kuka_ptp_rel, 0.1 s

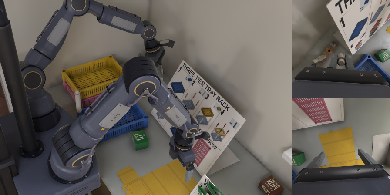R joints 0 33 -23 109 -12 34 -1, 418 -327 107, 0 0 -100, -15 -99 0, 110. L joints 2 51 16 73 -24 48 -34, 625 94 185, 21 -27 -94, -81 -59 -1, 22. Torso joints 511. Base. Camera -212 -965 1238, 43 61 -67, 83 -55 4

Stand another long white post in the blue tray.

L: PTP_REL {A1 -2.66, A2 -2.72, A3 -1.00, A4 3.89, A5 -0.31, A6 -1.13, A7 4.22}
L: GRIP(0.2)
